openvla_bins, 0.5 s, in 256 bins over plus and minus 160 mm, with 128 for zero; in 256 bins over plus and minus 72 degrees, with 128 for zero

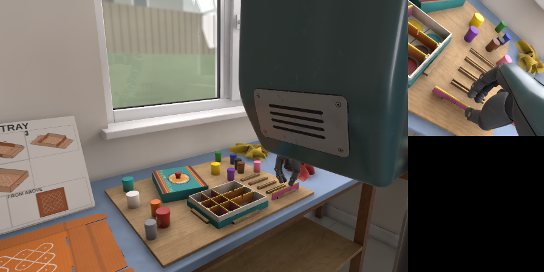R 267 142 845, -1 97 26, -59 -21 78, 14, tips 15 32 125, 24 61 125, 7 61 126, -10 40 66, -21 39 60. Base. Camera 422, -1 -97 -26

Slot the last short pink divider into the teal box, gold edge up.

128 144 133 129 128 127 38 128 128 128 128 128 128 128 128 128 128 128 128 128 128 128 128 128 128
